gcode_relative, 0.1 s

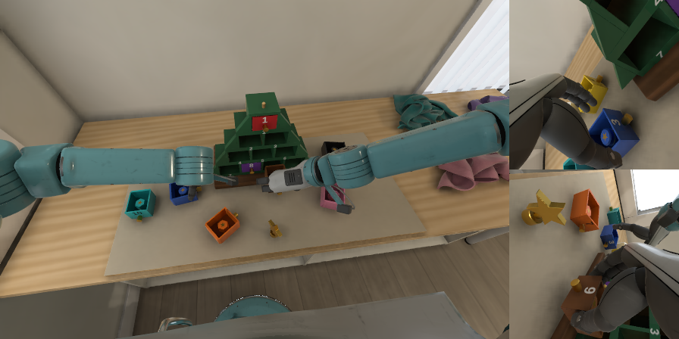R 444 -108 837, 50 0 -86, -1 100 0, 53, tips 15 12 125, 21 80 125, 4 81 125. L 482 140 831, -6 32 -95, -99 -17 0, 76, tips 15 -1 124, 21 -92 126, 4 -92 125. Base. Camera 157 -8 1312, 59 -7 -81, -12 -99 0

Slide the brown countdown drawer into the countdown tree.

T1 G91 G1 X1.1 Y0.5 Z0.0 A0.2 B-0.3 C0.0 S38.5
T2 G91 G1 X0.0 Y0.0 Z0.0 A0.0 B0.0 C0.0 S76.3
